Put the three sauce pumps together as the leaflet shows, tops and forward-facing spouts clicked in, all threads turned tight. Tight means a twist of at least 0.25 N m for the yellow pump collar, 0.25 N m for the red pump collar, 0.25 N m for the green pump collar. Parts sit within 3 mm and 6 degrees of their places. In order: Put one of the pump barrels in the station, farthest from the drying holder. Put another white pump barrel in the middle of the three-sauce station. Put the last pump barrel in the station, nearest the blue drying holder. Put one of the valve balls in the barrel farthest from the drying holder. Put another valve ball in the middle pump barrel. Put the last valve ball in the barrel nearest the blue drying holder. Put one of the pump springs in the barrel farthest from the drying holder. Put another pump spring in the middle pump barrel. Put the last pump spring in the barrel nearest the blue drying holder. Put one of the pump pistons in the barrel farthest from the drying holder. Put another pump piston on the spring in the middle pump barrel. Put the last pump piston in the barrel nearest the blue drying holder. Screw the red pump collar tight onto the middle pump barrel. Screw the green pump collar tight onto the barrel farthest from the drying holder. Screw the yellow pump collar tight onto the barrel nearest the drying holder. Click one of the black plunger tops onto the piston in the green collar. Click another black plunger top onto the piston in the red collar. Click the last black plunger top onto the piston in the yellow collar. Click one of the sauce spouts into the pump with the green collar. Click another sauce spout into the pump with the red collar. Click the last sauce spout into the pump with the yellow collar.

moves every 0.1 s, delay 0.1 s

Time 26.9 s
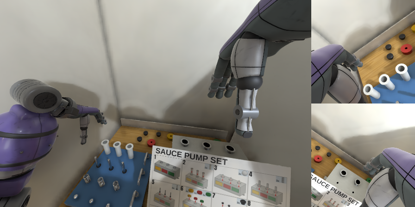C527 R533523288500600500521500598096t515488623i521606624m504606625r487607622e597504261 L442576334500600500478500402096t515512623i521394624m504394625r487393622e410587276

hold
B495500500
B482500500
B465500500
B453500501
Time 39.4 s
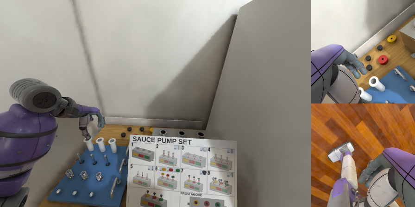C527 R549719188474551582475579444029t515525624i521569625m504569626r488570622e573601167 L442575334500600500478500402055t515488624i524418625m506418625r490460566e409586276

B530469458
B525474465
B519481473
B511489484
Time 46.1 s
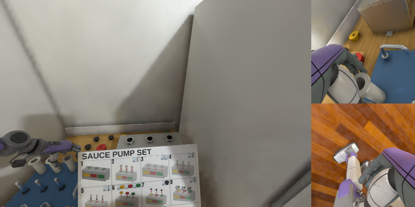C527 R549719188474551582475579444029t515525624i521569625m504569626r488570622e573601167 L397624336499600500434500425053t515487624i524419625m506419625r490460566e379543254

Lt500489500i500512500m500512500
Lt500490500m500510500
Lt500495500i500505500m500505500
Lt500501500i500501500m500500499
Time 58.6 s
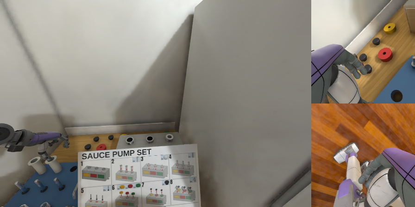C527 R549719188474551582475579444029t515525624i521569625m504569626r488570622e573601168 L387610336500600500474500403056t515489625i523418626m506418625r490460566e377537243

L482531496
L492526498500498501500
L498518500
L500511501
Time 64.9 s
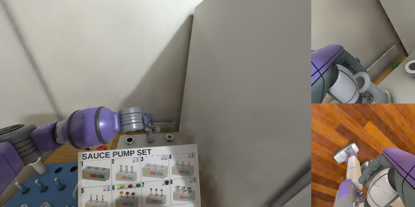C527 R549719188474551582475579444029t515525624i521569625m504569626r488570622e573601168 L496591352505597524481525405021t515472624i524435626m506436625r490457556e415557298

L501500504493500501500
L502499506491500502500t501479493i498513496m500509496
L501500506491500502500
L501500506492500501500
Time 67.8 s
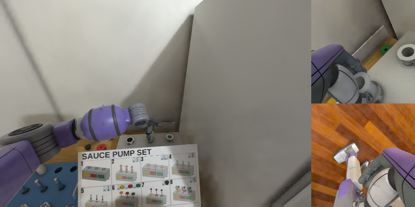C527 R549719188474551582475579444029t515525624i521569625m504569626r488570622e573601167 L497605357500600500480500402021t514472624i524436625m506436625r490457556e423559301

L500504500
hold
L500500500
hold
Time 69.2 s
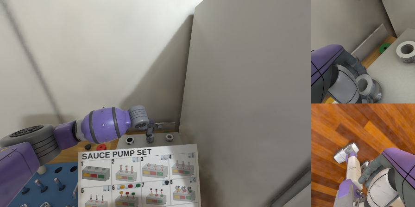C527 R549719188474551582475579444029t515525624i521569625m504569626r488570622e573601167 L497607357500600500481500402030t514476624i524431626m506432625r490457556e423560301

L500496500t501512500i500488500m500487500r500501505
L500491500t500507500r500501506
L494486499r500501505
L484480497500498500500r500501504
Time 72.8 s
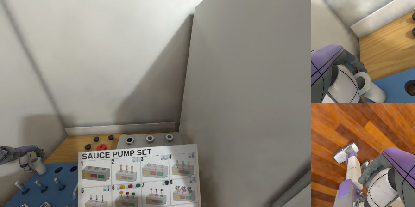C527 R549719188474551582475579444029t515525624i521569625m504569626r488570622e573601167 L360624333500600500532500405056t515489624i524418626m506418625r490460566e377539246

Lt500494500i500506500m500505500
Lt500488500i500511500m500511500
Lt500488500i500512500m500512500
Lt500489500i500513500m500512500
Lt500490500i500507500m500510500
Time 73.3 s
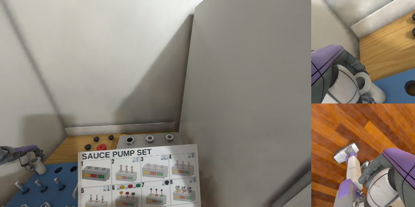C527 R549719188474551582475579444029t515525624i521569625m504569626r488570622e573601167 L360624333500600500532500405034t515478624i524429626m506429625r490460566e377539246

Lt500495500i500507499m500505500
Lt500501500i500503499m500500499
Lt501493497i499507498m500503498r500500499
Lt502483494i498509497m500507497r500500497
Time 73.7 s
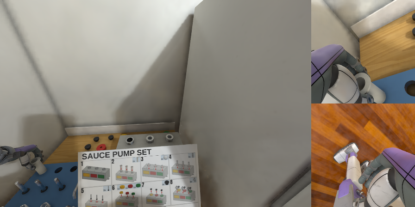C527 R549719188474551582475579444029t515525624i521569625m504569626r488570622e573601167 L360624333500600500532500405025t515475625i524435625m506435625r490460566e377539246

Lt502483495i498508498
L500497500t502485496r500500497
L500492500i499509498r500500497
L501482500
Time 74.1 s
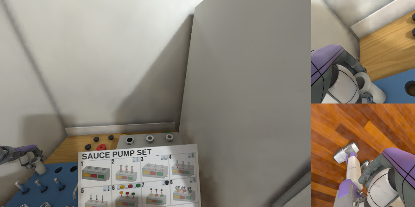C527 R549719188474551582475579444029t515525624i521569625m504569626r488570622e573601167 L360624333500600500532500405022t515473624i524435626m506436624r490460562e377538246

L503471500500501500500r500500497
L511464502501504500500
L524461505502509500500t502484496i498509497m499507498r500499497e499492484
L536464507502513501500i498510497e499496487
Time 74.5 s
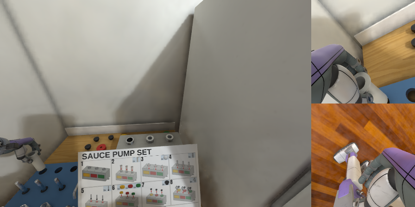C527 R549719188474551582475579444029t515525624i521569625m504569626r488570622e573601168 L363611334500600501529501404022t515473624i524436626m506436624r490460559e377535242

L544468509502515501500t502482495m500508497r500499498
L549475510503517500500t502480494i498511497m500508497r500499499
L551481510503518500500t502479493i498512496m500509496r500499499
L553482511503519500500r500499499
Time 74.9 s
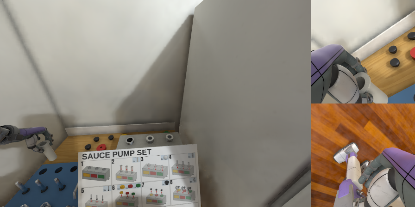C527 R549719188474551582475579444029t515525624i521569625m504569626r488570622e573601168 L381599337499600505507505400021t515473624i524436626m506436625r490458556e376534238

L553484511503519499500r500499499
L554484511503519499500
L553485510504519499500
L552485510504519498500
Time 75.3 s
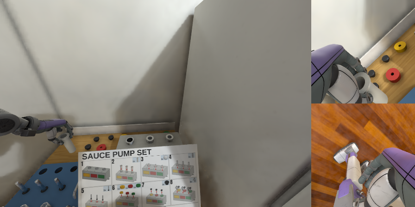C527 R549719188474551582475579444029t515525624i521569625m504569626r488570622e573601168 L403592341501600510480510403021t515473624i524436626m506436624r490457555e377535242

L553485511503519498500
L553484511503519498500
L554484511503519498500
L553485511503519498500
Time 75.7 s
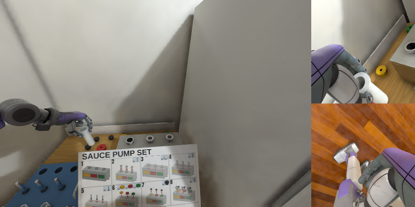C527 R549719188474551582475579444029t515525624i521569625m504569626r488570622e573601168 L425586345507599514455515412021t515473624i524436626m506436624r490457555e378538250

L553485511503519498500
L552487511503519498500
L552490511503518497500e515510535
L549497511502517497500e516509533
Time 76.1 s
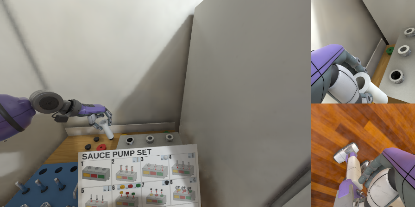C527 R549719188474551582475579444029t515525624i521569625m504569626r488570622e573601168 L448580349513598515433520429021t515473624i524436626m506436624r490457555e382543263

L543505510502516498500e516509529
L535514507502513498500
L523519505501508498500
L511520502500504499500
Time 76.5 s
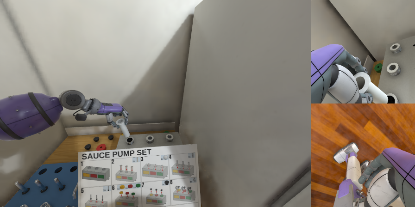C527 R548719188474551582475579444029t515525624i521569625m504569626r488570622e573601167 L465583352519597514420524444021t515473624i524436626m506436624r490457555e389547275

L504515500
L500509500
hold
hold
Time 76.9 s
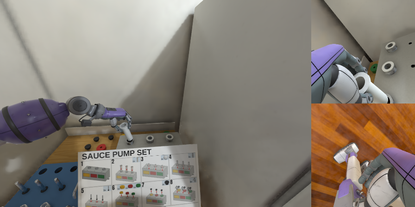C527 R549719188474551582475579444029t515525624i521569625m504569626r488570622e573601167 L467588353520597513419524446021t515473624i524436626m506436624r490457555e391549277

hold
L500501500
L500503500
L500505500
L500505501
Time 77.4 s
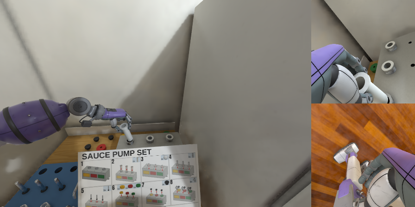C527 R549719188474551582475579444029t515525624i521569625m504569626r488570622e573601167 L467589353520597513419524446021t515473624i524436626m506436624r490457555e391550277

L499504500
L497503498
L496503497
L495503497
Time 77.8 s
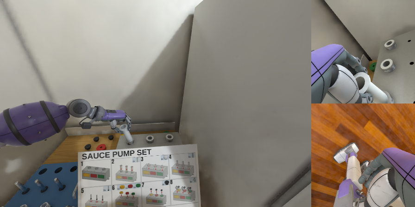C527 R549719188474551582475579444029t515525624i521569625m504569626r488570622e573601168 L466591352520597513419524446021t515473624i524436625m506436624r490457555e391550277

L497502498500500501500
L501501500498500504500
L504500502496500506500
L505500504494500507500
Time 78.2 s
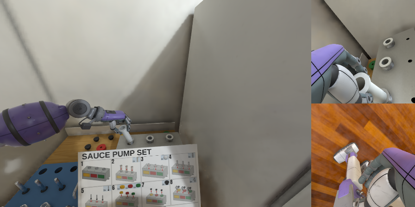C527 R549719188474551582475579444029t515525624i521569625m504569626r488570622e573601168 L466591352517598512418521446021t515473624i524436625m506436624r490457555e390550276

L505500504495500507500
L505500504495500507500
L505500504495500507500
L505501504496500506500
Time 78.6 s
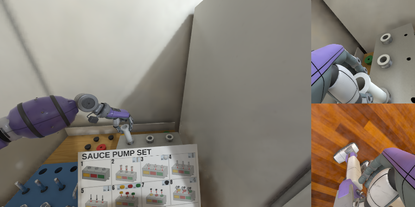C527 R549719188474551582475579444029t515525624i521569625m504569626r488570622e573601168 L467592354508600505417509445021t515473624i524436625m506436624r490457555e395550282

L505501503497500505500
L502502501
L499503499501500500500
L498505498502500498500
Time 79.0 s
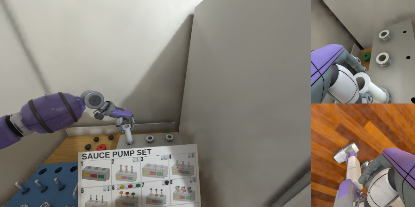C527 R548719188474551582475579444029t515525624i521569625m504569626r488570622e573601167 L469592354503600502417503445021t515473624i524436625m506436624r490457555e398550286

L498506499
L499506500
L500506500499500501500
L502505501498500502500
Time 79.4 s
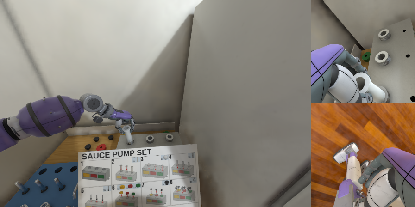C527 R549719188474551582475579444029t515525624i521569625m504569626r488570622e573601167 L468595354504600503417506445021t515473624i524436625m506436624r490457555e397551285

L503504502498500503500
L504504503498500504500
L503503502
hold
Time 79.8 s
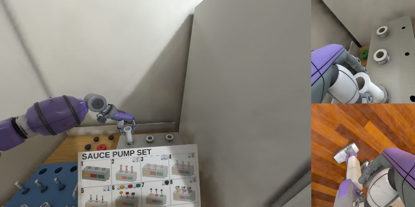C527 R549719188474551582475579444029t515525624i521569625m504569626r488570622e573601167 L470597355500600501417501445021t515473624i524436625m506436624r490457555e399551287

hold
L500500500
L500503500t502480494m500510496
L500508500
L500514500499500500500
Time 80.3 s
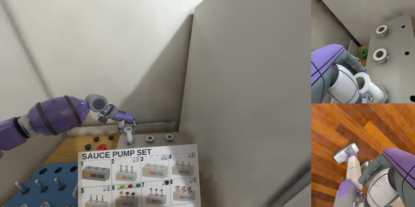C527 R549719188474551582475579444029t515525624i521569625m504569626r488570622e573601167 L470597355500600501417500445021t515473624i524436625m506436624r490457555e400551287

L500519500
L500519500
L500517500
L500512500
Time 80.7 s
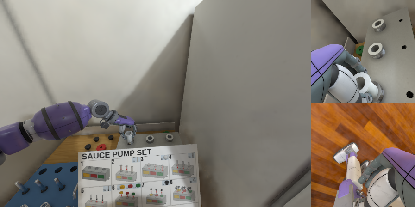C527 R549719188474551582475579444029t515525624i521569625m504569626r488570622e573601167 L470605355500600500417500445021t515473624i524436625m506436624r490457555e401554287

L500508500e500499500
hold
hold
hold
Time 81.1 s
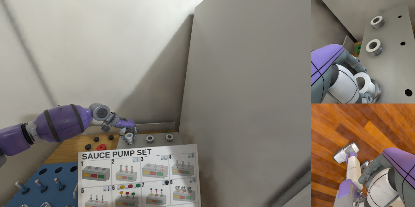C527 R549719188474551582475579444029t515525624i521569625m504569626r488570622e573601168 L470608355500600500417500445021t515473624i524437625m506436624r490457555e401554287

Lt501489497i499506498m500505498
L500499500t500501500i500501500m500501500
Li500499500m500499500
L500498500t500501500i500498500m500498500
L500498500t500501500i500497500m500497500
L500498500t500502500i500497500m500497500
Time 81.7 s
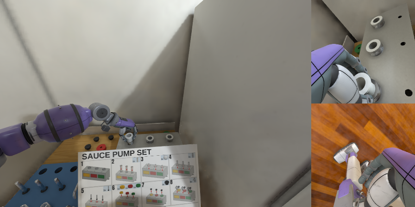C527 R549719188474551582475579444029t515525624i521569625m504569626r488570622e573601168 L470607355500600500417500445025t514475624i525435626m507435624r490457555e401554287

L500498500t500508500i500490500m500491500r500501504
L500497500t501513500i499486500m500486501r500501505
L500493500t501512500i499487500m500487501r500501506
L498489499t500507500r500501505
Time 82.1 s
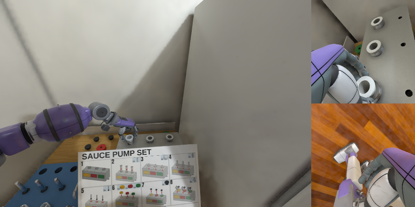C527 R549719188474551582475579444029t515525624i521569625m504569626r488570622e573601168 L470607355500600500417500445042t515482624i524425626m507425625r490458559e401554287

L488484496t500502500r500501505
L477483491500501500500r500501504
L464489485500503500500
L454497480500504500500
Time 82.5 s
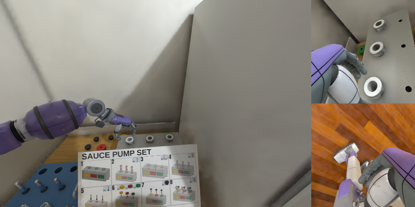C527 R549719188474551582475579444029t515525624i521569625m504569626r488570622e573601168 L465601353500600500416500445056t515489624i524418626m507418626r490459565e397552284

L449503476500504500500
L450506473499504500500
L453508470499504500500
L454509467499504500500
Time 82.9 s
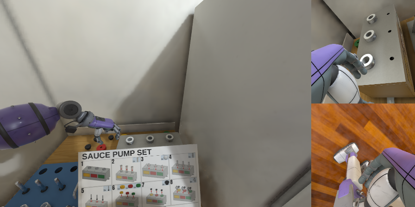C527 R549719188474550582475579444029t515525624i521569625m504569626r488570622e573601168 L445601344500600501413500450056t515489624i524418626m507418626r490460566e387548271

L457509464500504500500
L459509462500504500500
L461509459499504500500
L465509458499504500500e492482461
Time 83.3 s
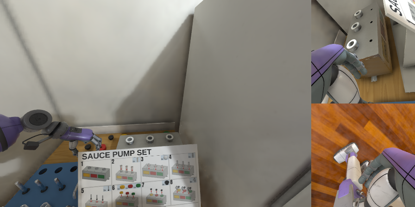C527 R549719188474550582475579444029t515525624i521569625m504569626r488570622e573601168 L426605330500600501411500455056t515489624i524418626m507418626r490460566e379541254

L468508456500504500500
L470509452500504500500
L473510449499504500500
L477512449499504500500
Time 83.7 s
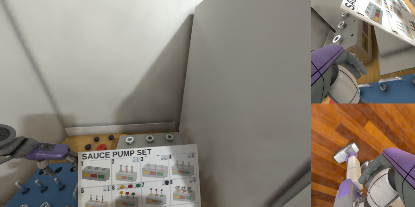C527 R549719188474551582475579444029t515525624i521569625m504569626r488570622e573601168 L412608312500600501408500460056t515489624i524418626m507418626r490460566e376533238

L480515449499504500500
L483518451499504500500
L488523456499503500500
L491526464499503500500
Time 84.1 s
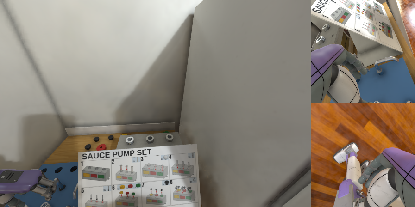C527 R549719188474551582475579444029t515525624i521569625m504569626r488570622e573601168 L403614291500600501406500465056t515489624i524418626m507418626r490460566e377527223

L495527476
L497525487
L499519495
L499512498
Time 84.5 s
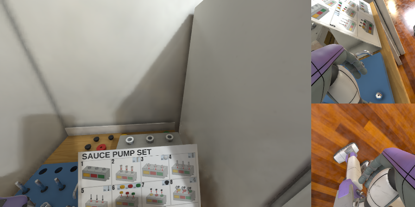C527 R549719188474551582475579444029t515525624i521569625m504569626r488570622e573601168 L400625279500600500405500468056t515489624i524418626m507418626r490460566e378529220

L500506500
hold
hold
hold
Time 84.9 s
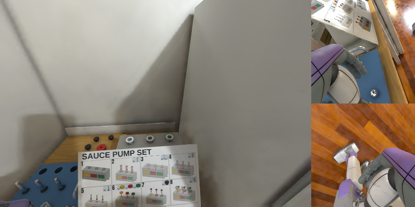C527 R549719188474551582475579444029t515525624i521569625m504569626r488570622e573601168 L400628279500600500405500468056t515489624i524418626m507418626r490460566e377530222

L500504500t500494500i500505500m500506500
L500508500t500488500i500511500m500512500
L500512500t500488500i500512500m500512500
L500514500t500498500i500502500m500501500
L500515500t501489498i499505499m500505498r500500498
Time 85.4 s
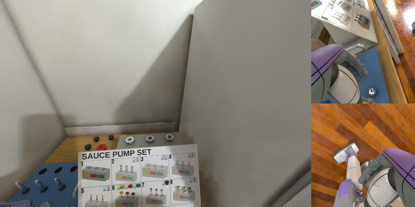C527 R549719188474551582475579444029t515525624i521569625m504569626r488570622e573601168 L400631279500600500405500468037t515479624i524427626m507428626r490460566e377531223

L500515500t500498500i500503500m500503500r500501500
L501512500t500498500r500500501
L500508500t500497500i500503500m500502500r500500501
L500504500t501484496i499508498m499508497r500499498
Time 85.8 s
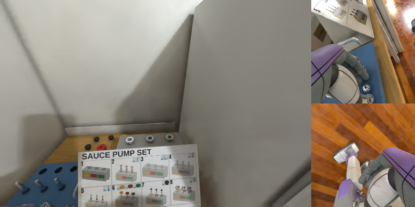C527 R549719188474551582475579444029t515525624i521569625m504569626r488570622e573601168 L400637279500600500405500468028t515475624i523431626m507432625r490460566e376534226

Lt500499500i500501500m500501500r500500499
Lt499505501i500498500m500498501r500500501
Lt499510502i501495501
Lt500502501i501500501m500502501
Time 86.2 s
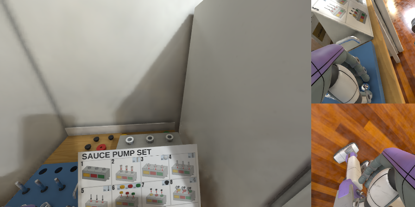C527 R549719188474551582475579444029t515525624i521569625m504569626r488570622e573601168 L400638279500600500405500468020t515470623i523435625m506434625r490460565e376535227

Lt500498501i500503501m500504501
Li500504500m500505500
L499503499t500495500i500506500m500505500
Lt500495500i500506500m500506500
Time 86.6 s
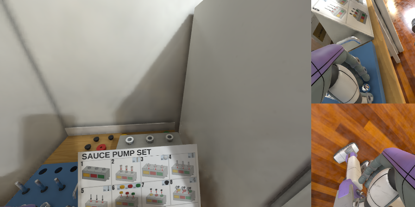C527 R548719188474551582475579444029t515525624i521569625m504569626r488570622e573601168 L400638279500600500405500468020t515472624i524435626m506437626r490460566e376535227

Lt500495500i500505500m500505500
Lt500495500i500506500m500504500
Lt500494500
Lt500496499i500502499m500502499
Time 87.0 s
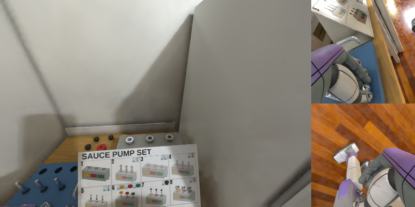C527 R548719188474551582475579444029t515525624i521569625m504569626r488570622e573601168 L400638279500600500405500468011t515468625i524441626m506443626r490460566e376535227

Lt500490497i499504498m500505498r500500498
Lt501485495i498507497m499507497r500500497
Lm499507496
Lt502485494i498507497r500500497
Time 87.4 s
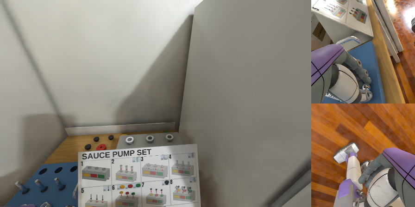C527 R548719188474550582475579444029t515525624i521569625m504569626r488570622e573601168 L400638279500600500405500468008t515466625i524442625m506444625r490459565e376535227

Lt502484494i499509497m500507497r500500497
hold
Lr500500497
hold
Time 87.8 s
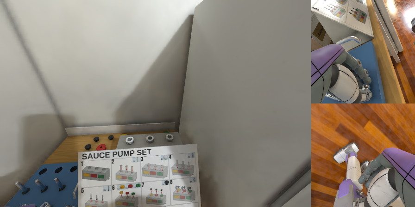C527 R548719188474551582475579444029t515525624i521569625m504569626r488570622e573601168 L400638279500600500405500468007t515466624i524443625m506445625r490459561e376535227

hold
L500497499r500499497
L500489500
L502476505
